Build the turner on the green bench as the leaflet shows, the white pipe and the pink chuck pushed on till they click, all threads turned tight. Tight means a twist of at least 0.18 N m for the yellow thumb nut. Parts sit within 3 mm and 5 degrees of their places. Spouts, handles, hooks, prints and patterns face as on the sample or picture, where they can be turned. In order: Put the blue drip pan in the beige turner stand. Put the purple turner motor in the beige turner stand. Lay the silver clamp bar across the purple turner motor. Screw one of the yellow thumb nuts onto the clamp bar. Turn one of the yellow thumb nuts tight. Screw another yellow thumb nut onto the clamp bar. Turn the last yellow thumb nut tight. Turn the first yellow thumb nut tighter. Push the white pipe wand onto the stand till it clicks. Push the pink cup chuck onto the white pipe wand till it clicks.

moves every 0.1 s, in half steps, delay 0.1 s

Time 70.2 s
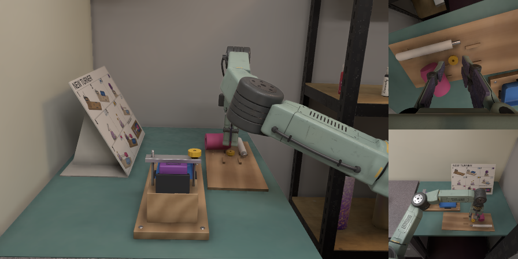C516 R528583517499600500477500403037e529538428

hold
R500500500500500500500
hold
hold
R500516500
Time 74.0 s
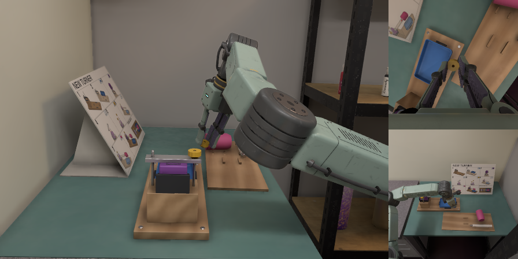C516 R506570475472594519585515550023e528536378

R467478437527406482500e522490448
R467476437526406481500e523490452
R470476437524406479500
R468476436523404478500
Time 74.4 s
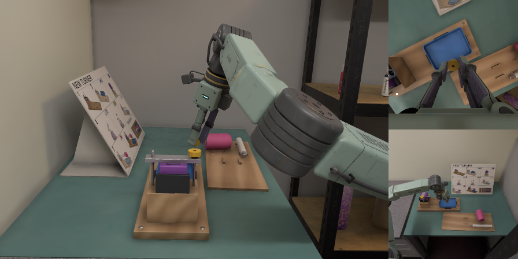C516 R499565461472594518533492594023e533534366

R470478437523408478500
R470478437520408478500
R470478437516408476500
R468478439513406476500e514484489
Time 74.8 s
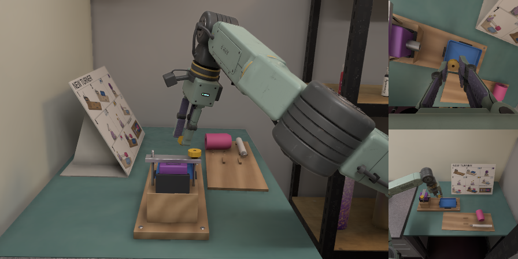C516 R493561449475596516472477593023e539530359

R468478439512406475500e500504494
R470478437509406477500e501498499
R470480437505406476500
R472478437502404479500
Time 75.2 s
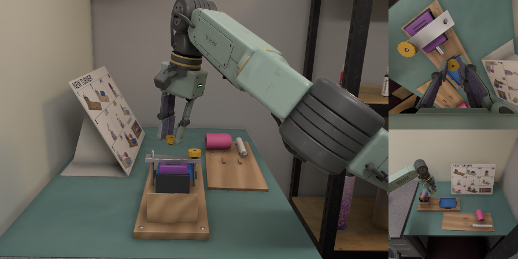C516 R486556434485598510411482543023e540529357

R470478437499404479500
R471482442496412482500
R475486449496422484500
R483492463496442490500
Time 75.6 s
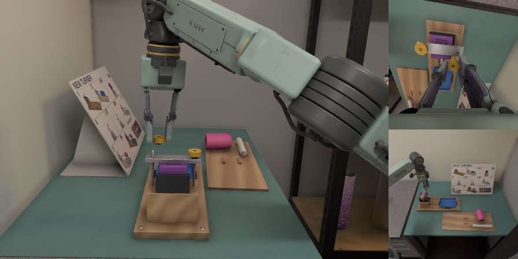C516 R480551421496600503403497478023e543522360

R490498479496466496500
R494502489497482497500
R497504497499490499500
hold
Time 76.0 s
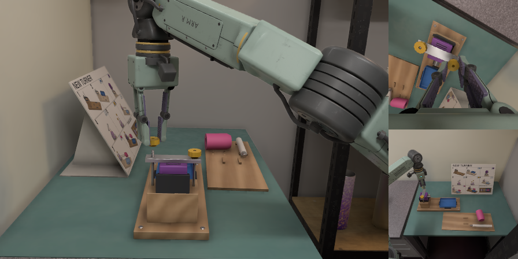C516 R478551417500600500411500455023e543520361

R500500500
hold
hold
R500506500
